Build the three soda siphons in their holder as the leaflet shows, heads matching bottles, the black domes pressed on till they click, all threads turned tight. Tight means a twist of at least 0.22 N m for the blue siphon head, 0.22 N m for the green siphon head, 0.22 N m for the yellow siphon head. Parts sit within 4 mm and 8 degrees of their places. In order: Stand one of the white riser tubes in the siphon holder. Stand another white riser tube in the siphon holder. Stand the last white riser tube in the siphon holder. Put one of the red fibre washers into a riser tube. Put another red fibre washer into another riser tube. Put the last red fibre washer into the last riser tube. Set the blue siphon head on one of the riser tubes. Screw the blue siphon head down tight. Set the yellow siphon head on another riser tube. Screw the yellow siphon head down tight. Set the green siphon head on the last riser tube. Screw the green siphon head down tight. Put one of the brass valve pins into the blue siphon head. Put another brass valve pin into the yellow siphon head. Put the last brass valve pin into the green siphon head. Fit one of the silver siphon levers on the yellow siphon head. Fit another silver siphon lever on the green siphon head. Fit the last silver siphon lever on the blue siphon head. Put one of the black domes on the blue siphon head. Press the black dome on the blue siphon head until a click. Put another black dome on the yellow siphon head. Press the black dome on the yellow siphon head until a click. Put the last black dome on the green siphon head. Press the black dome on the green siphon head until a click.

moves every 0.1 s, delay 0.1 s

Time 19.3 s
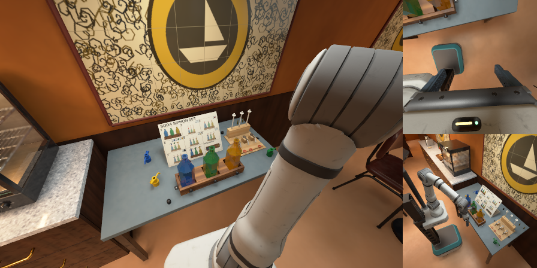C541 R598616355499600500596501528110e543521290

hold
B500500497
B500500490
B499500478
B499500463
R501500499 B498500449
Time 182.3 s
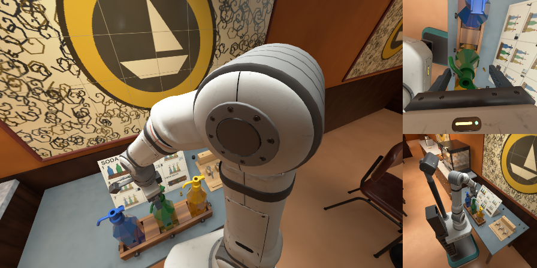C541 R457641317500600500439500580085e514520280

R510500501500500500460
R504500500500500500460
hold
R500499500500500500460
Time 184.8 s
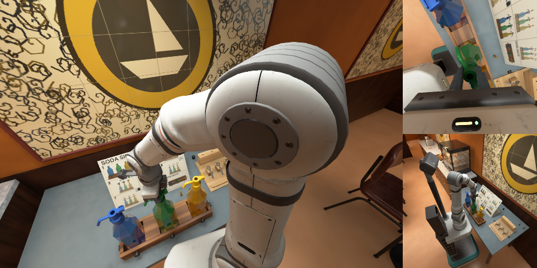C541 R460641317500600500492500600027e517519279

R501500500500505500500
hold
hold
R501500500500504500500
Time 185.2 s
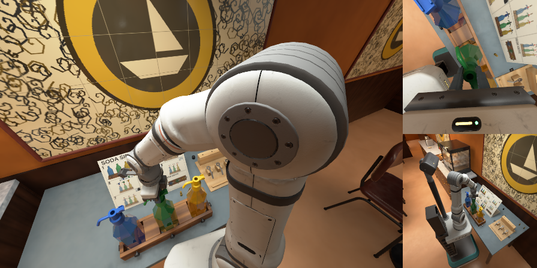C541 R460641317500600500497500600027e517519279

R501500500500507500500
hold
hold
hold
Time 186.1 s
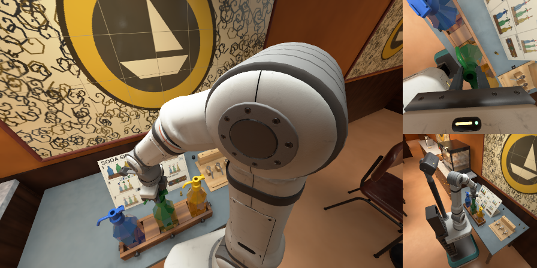C541 R460641317500600500504500600027e517519279

R501500500500502500515
hold
hold
hold
hold
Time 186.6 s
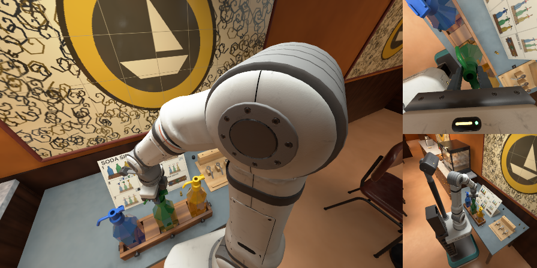C541 R460641317500600500505500600037e517519279

hold
R500498500
R500493500
R500486500
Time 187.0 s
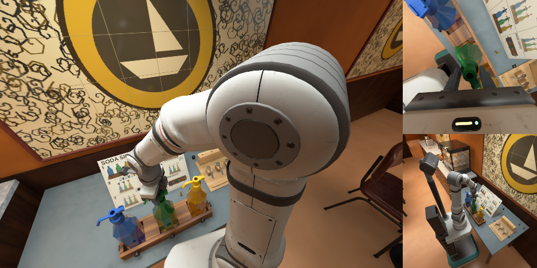C541 R461641317500600500506500600042e517519278

R501477502
R503471506500500500492
R506472515500499500500
R509477525500498500500
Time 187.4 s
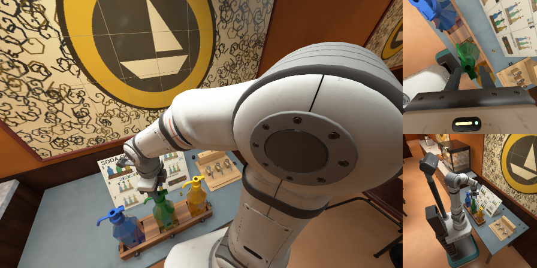C541 R461631319500600500505500600036e522519275

R511481536500497500500
R514483543500497500500
R515487543500497499500
R514491539501497499500
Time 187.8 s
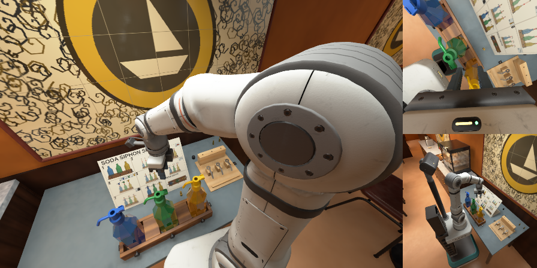C541 R466623334499600499501501600034e523519276

R510498532
R508506524501498500500
R505517516500498500500
R503528509500497500500
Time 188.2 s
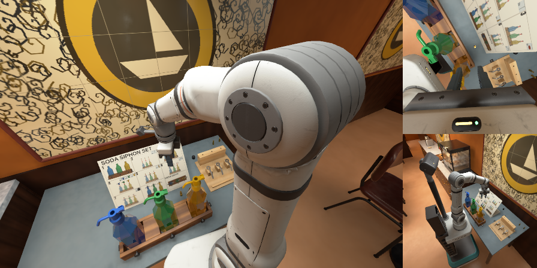C541 R470622346500600500498500600034e520519281

R501539506500497500500
R501547506501497500500
R501552506501497500500
R502553506500497500500
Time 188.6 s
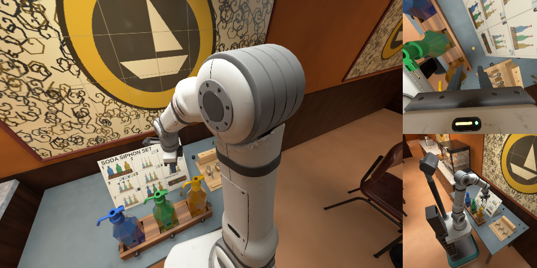C541 R471641350500600500493500600034e514521290

R502553506500496500500
R502553506500496500500
R502553506500497500500
R501553506501497500500
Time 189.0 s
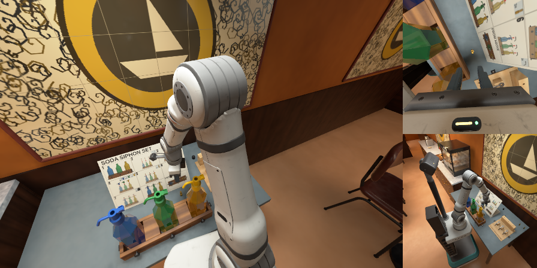C541 R472663352500600499488501599034e504527306

R501552506501496500500
R502549505
R502543504500498501500
R501535503
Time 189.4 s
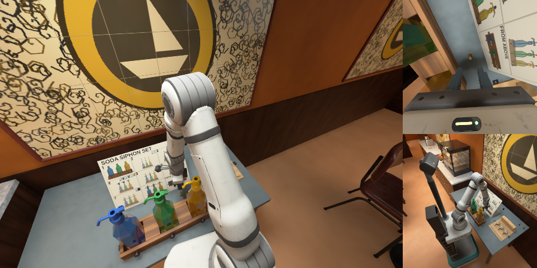C541 R472683354500600500484500599034e494539322

R500526502500499500500
R500518500
R500510500
R500504500
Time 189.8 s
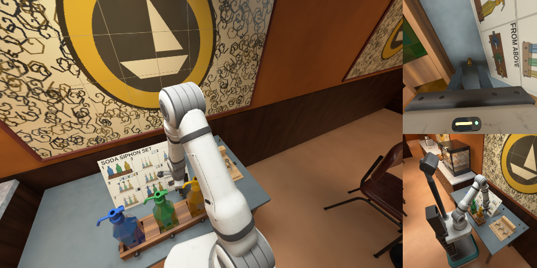C541 R473695355500600500483501599034e489547331

hold
hold
hold
R498507499
R497515499
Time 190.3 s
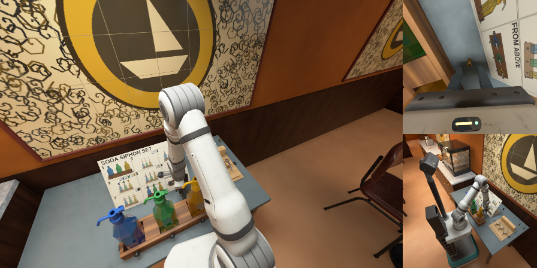C541 R472696355500600500483500599034e488548331

R497521499
R499521500
R500514499
hold
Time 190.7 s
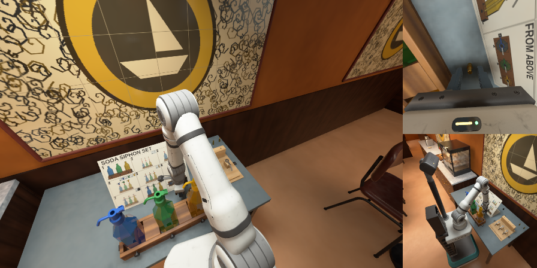C541 R472704355500600500483500599034e485554336

hold
R500499500501500500473
hold
hold
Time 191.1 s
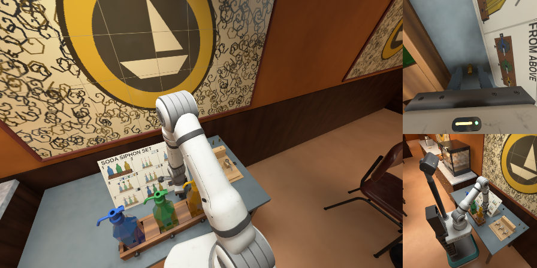C541 R472705355500600500483500599033e484555336

hold
hold
hold
hold
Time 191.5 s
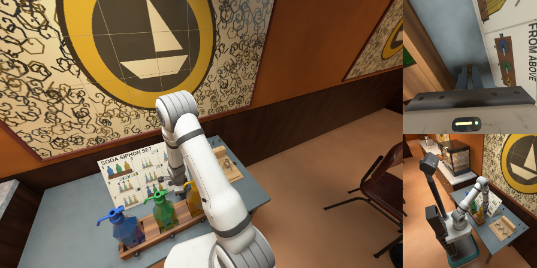C541 R472705355500600500483500599009e484555336

hold
R500493500
R500485500
R498474499
R496465498
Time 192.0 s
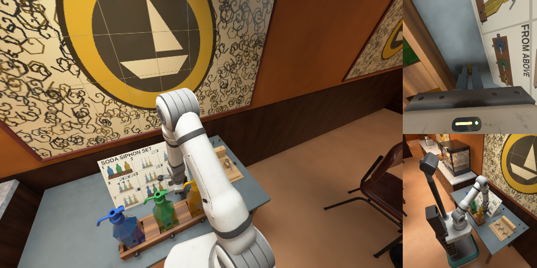C541 R472701355500600500483500599009e485553334

R489456496
R483451494
R480449493
R479450493
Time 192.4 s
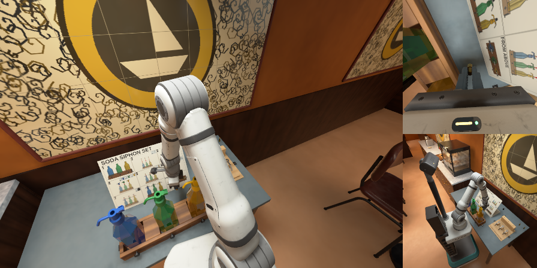C541 R466682353500600501483499599009e490541322

R479450493
R479450493
R479450493
R479450494
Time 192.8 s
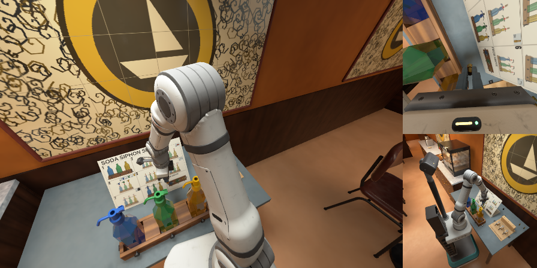C541 R457661350500600501483499599009e496530307

R479450494
R479450492
R478452489
R477454484
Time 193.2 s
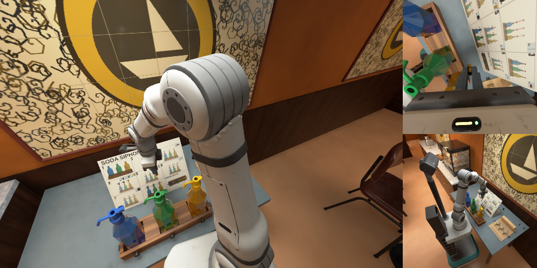C541 R448639347500600501483499599009e502525296

R476459475
R476466467
R477476459
R478484454
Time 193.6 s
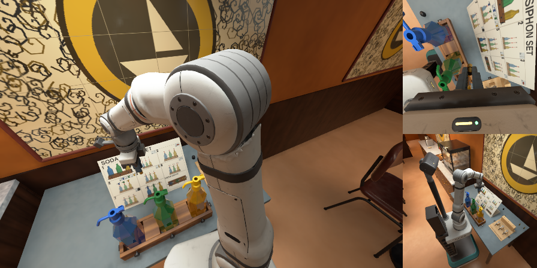C541 R438623335500600501483499598009e505522288

R480492450
R482497450499500501500
R484500453
R486502458
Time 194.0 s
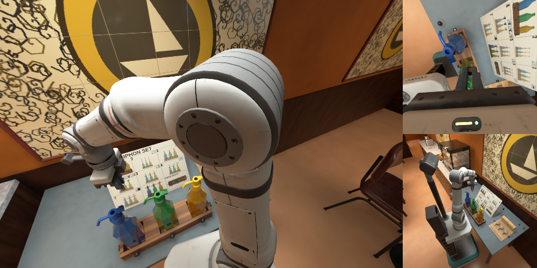C541 R430620315500600501483499598009e507521281

R489505466
R491509475
R495513486
R497514494
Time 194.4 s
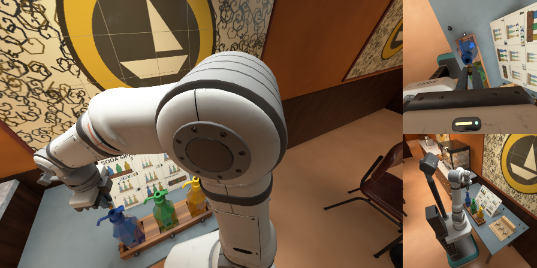C541 R426623302500600501483499598009e506521278

R499510498
R500505499
hold
hold
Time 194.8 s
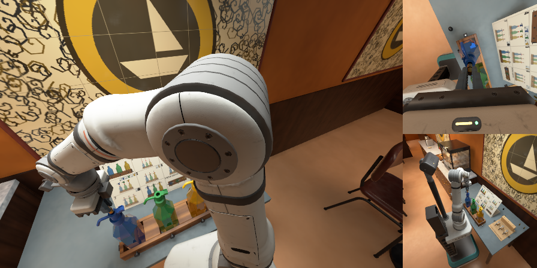C541 R426627301500600500483500598009e503521278

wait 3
R500500500
R500502500
R500504500
R500505500
R500505500
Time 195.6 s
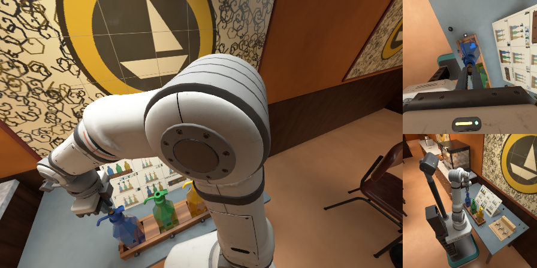C541 R425627301500600500483500598009e503522278

R500505500
R500505500
R500505500
R500505500
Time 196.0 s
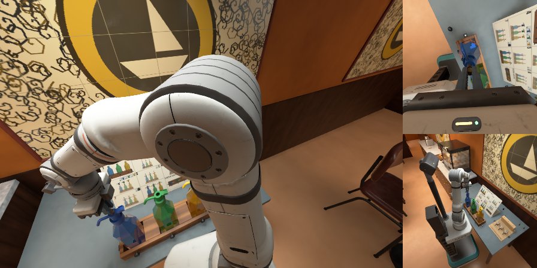C541 R425630301500600500483500598009e502522279

R500505500
R500505500
R500505500
R500505500
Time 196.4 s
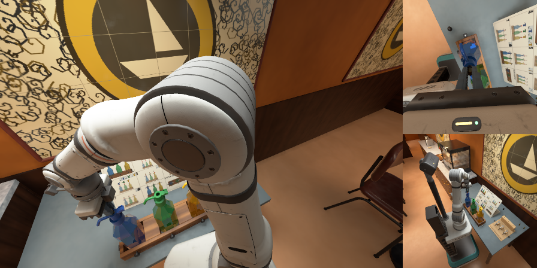C541 R425632301500600500483500598009e501522279

R500505500
R500504500
hold
hold
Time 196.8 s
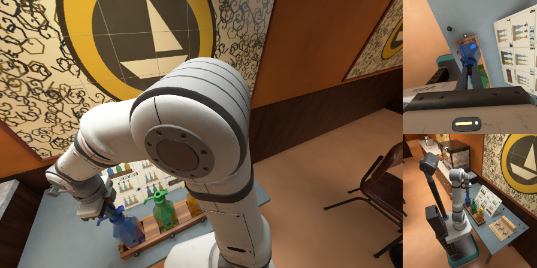C541 R425634301500600500483500598009e499523279

R500500500
hold
hold
hold
R500500500500500500515
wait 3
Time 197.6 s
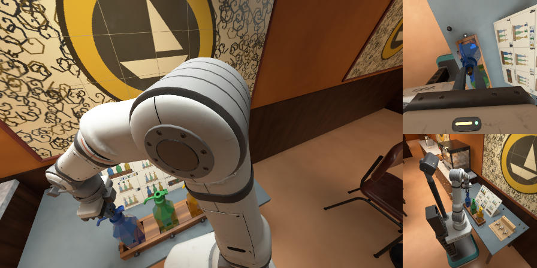C541 R425634301500600500483500598021e500523279

R500497500
R500492500
R501485502500500500510
R504479505
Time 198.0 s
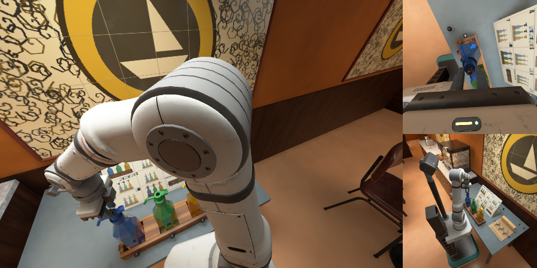C541 R425632301500600500483500598024e500522279

R509478512
R514483522
R519487532
R525489540
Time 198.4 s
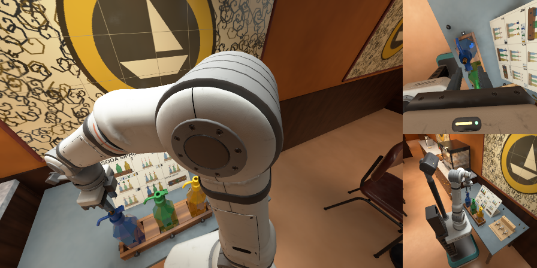C541 R429624306500600500483500598034e506521279

R529490545
R530493547
R529498547
R529504547
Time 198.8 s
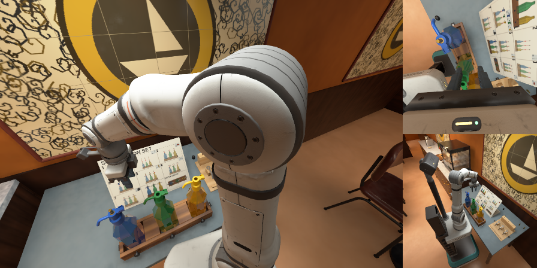C541 R440620324499600499483500598034e511520281

R529509547501500499500
R529515546
R528520545
R527523544
